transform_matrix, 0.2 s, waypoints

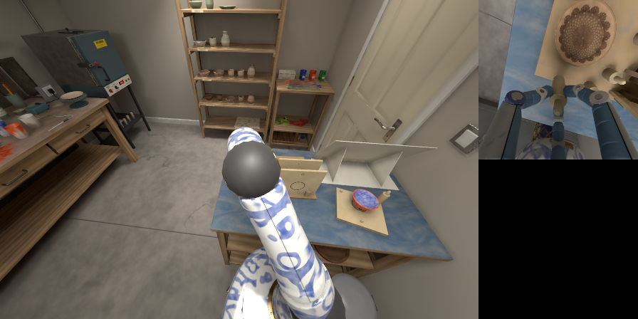R 481 187 102, 0 0 -100, -11 -99 0, 22, tips 0 -18 146, 16 9 146, -18 11 146. Base. Camera 21 161 720, 70 9 -71, 12 -99 0
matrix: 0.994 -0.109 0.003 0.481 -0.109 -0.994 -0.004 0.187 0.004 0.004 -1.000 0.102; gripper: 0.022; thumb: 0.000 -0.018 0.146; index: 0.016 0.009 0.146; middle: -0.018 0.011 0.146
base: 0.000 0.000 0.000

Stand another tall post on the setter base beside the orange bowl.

matrix: 0.999 0.039 0.007 0.458 0.039 -0.999 -0.021 0.145 0.007 0.021 -1.000 0.110; gripper: 0.007; thumb: 0.000 -0.005 0.140; index: 0.001 0.001 0.138; middle: -0.001 0.001 0.137
